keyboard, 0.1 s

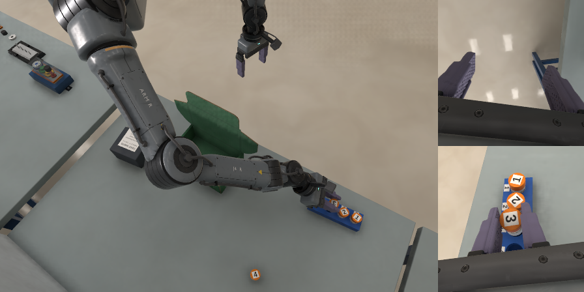R 299 856 251, 75 62 -24, -31 0 -95, 29. L 65 723 724, 0 100 -4, -77 -2 -64, 94. Base. Camera 932, -6 87 48, 100 7 0

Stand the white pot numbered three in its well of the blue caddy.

R> d1 f6 x3
